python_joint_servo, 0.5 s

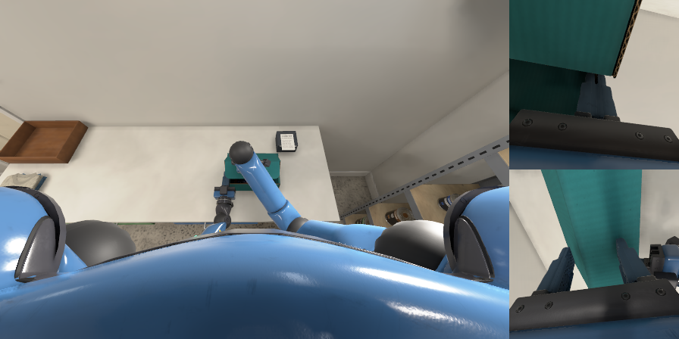R joints -41 12 111 -13 -107 -55, 456 42 237, 33 0 -94, -94 0 -33, 61. L joints -27 -22 88 -130 -36 137, 453 138 138, 100 -1 0, 1 100 -1, 2. Torso joints 811. Base. Head 0 63. Camera 93 0 897, 46 0 -89, 0 -100 0
right.servo_j([-0.707, 0.203, 1.938, -0.228, -1.872, -0.962])
right.gripper.move(0.061)
left.servo_j([-0.471, -0.392, 1.528, -2.272, -0.626, 2.384])
left.gripper.move(0.002)
torso.move(0.811)
base.move(0.000, 0.000, 0.000)
head.move(0.000, 1.098)

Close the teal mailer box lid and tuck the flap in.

right.servo_j([-0.673, 0.234, 1.861, -0.179, -1.871, -0.971])
left.servo_j([-0.471, -0.391, 1.528, -2.270, -0.624, 2.382])
left.gripper.move(0.003)
